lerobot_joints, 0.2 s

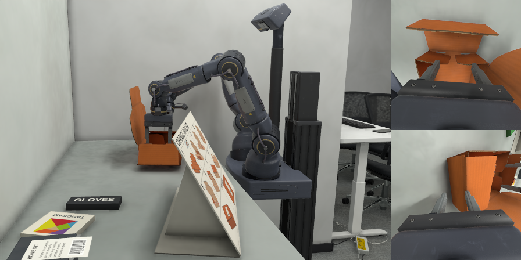R joints 4 21 -1 100 21 59 -11, 459 -146 82, 6 61 -79, 7 78 62, 45. L joints -15 29 3 86 -22 71 -70, 491 131 93, 2 0 -100, 99 -11 2, 79. Torso joints 369. Base. Camera 454 1565 422, -8 -98 -19, -100 8 1
{"right_j1.pos": 3.8, "right_j2.pos": 20.7, "right_j3.pos": -0.6, "right_j4.pos": 100.1, "right_j5.pos": 21.5, "right_j6.pos": 59.2, "right_j7.pos": -11.1, "right_grip.pos": 41, "left_j1.pos": -15.2, "left_j2.pos": 29.2, "left_j3.pos": 2.8, "left_j4.pos": 86.4, "left_j5.pos": -21.7, "left_j6.pos": 71.0, "left_j7.pos": -70.4, "left_grip.pos": 72, "t1.pos": 369.3, "forward.pos": 0.0, "left.pos": 0.0, "turn_left.pos": 0.0}

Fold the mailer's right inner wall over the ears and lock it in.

{"right_j1.pos": 2.3, "right_j2.pos": 20.7, "right_j3.pos": -0.2, "right_j4.pos": 100.2, "right_j5.pos": 21.4, "right_j6.pos": 58.4, "right_j7.pos": -9.3, "right_grip.pos": 40, "left_j1.pos": -14.7, "left_j2.pos": 29.7, "left_j3.pos": 2.6, "left_j4.pos": 87.8, "left_j5.pos": -21.7, "left_j6.pos": 69.4, "left_j7.pos": -70.4, "left_grip.pos": 57, "t1.pos": 368.2, "forward.pos": 0.0, "left.pos": 0.0, "turn_left.pos": 0.0}
